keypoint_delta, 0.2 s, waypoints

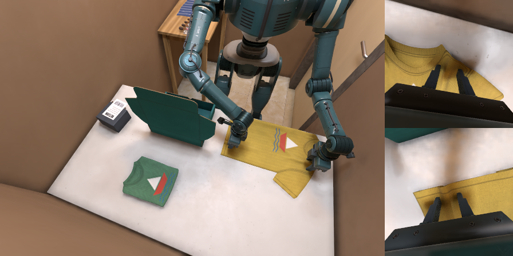R 156 817 377, -7 100 3, 34 0 94, 39. L 493 817 263, 2 100 0, -34 1 -94, 39. Base. Camera 832, -4 87 49, 100 4 0

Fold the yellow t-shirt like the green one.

R500504503502500506498500498 L502504504502500506498500496 B500500500
